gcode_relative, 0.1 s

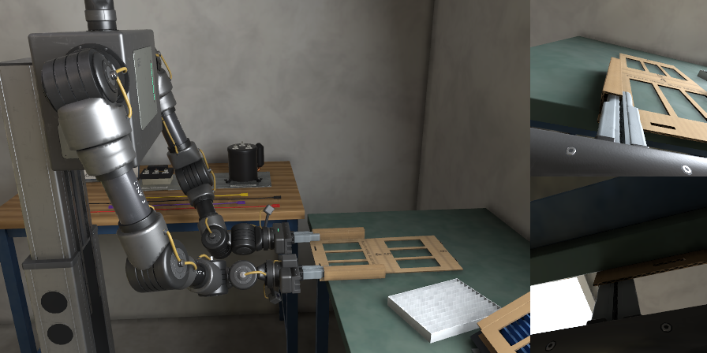R 546 -92 15, 100 -3 1, 3 100 0, 2. L 549 109 14, 100 -3 1, -3 -100 0, 2. Base. Camera 339 -1095 602, 5 95 -31, 100 -6 -2

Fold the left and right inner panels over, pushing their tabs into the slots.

T1 G91 G1 X-7.2 Y-0.4 Z1.0 A0.0 B0.0 C0.0 S0.3
T2 G91 G1 X-7.3 Y-0.4 Z1.0 A0.0 B0.0 C0.0 S0.3
